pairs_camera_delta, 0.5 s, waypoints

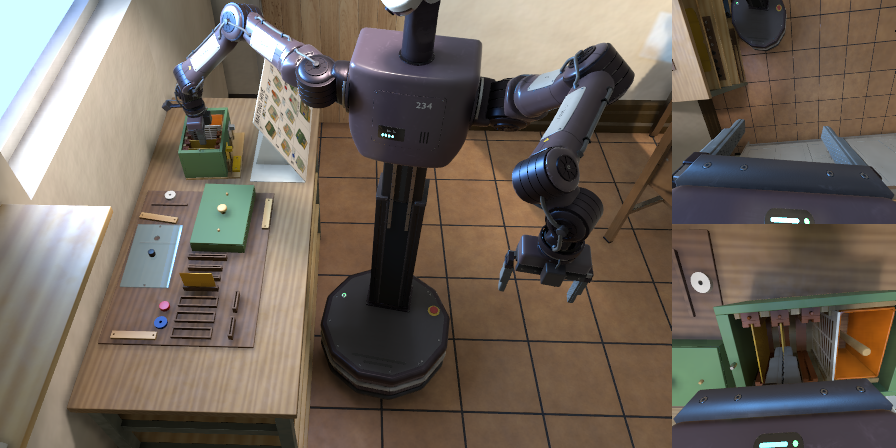R -448 -282 1895, 2 63 77, -5 -77 63, 1. L 362 117 1015, 1 63 77, 98 16 -14, 110. Base. Camera 2266, -1 -63 -77

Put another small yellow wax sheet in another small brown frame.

R: position x=+0 y=+3 z=+3 grip=+13 | L: position x=+0 y=+0 z=+0 | base forward=+0 left=+0 turn_left=+0.0
